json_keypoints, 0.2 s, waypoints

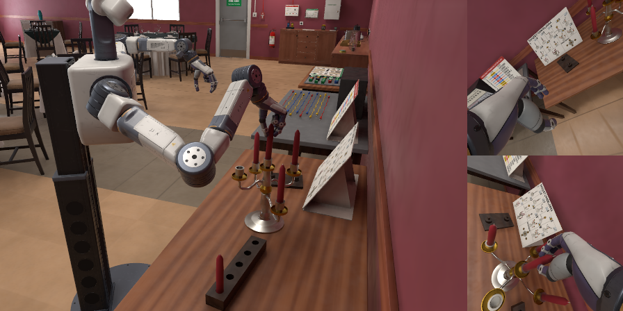R 575 -210 361, 0 0 -100, 97 26 0, 13, tips 15 33 124, 24 62 125, 7 60 125, -11 43 56, -22 41 51. L 429 400 373, 0 0 -100, -91 42 0, 55, tips 15 -12 125, 24 -82 125, 6 -82 126, -10 -40 66, -21 -39 59. Base. Camera 223 -1291 769, 19 90 -40, 98 -20 2
{"right": {"points": [574.9, -209.9, 481.2, 559.4, -214.2, 361.2, 591.1, -205.8, 361.2], "thumb": [15.1, 33.3, 124.4], "index": [23.9, 61.7, 125.1], "middle": [6.8, 60.4, 125.2], "ring": [-10.5, 43.1, 56.0], "little": [-21.8, 41.5, 50.8]}, "left": {"points": [429.5, 399.4, 493.1, 395.4, 415.5, 373.2, 463.6, 383.6, 373.1], "thumb": [14.7, -12.1, 124.7], "index": [24.1, -82.2, 125.4], "middle": [6.4, -82.4, 125.6], "ring": [-10.2, -40.4, 66.0], "little": [-21.2, -39.4, 59.2]}, "base": [0.0, 0.0, 0.000]}

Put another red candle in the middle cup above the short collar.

{"right": {"points": [575.5, -209.8, 481.2, 552.5, -215.8, 361.3, 598.0, -203.8, 361.2], "thumb": [14.9, 23.4, 124.5], "index": [24.2, 71.4, 125.1], "middle": [6.8, 70.6, 125.3], "ring": [-10.6, 42.2, 57.5], "little": [-21.6, 41.5, 52.3]}, "left": {"points": [429.2, 399.5, 493.1, 394.9, 415.7, 373.1, 463.6, 383.5, 373.1], "thumb": [14.6, -12.1, 124.8], "ring": [-10.3, -40.3, 66.0], "little": [-21.6, -39.4, 58.5]}, "base": [0.0, 0.0, 0.001]}
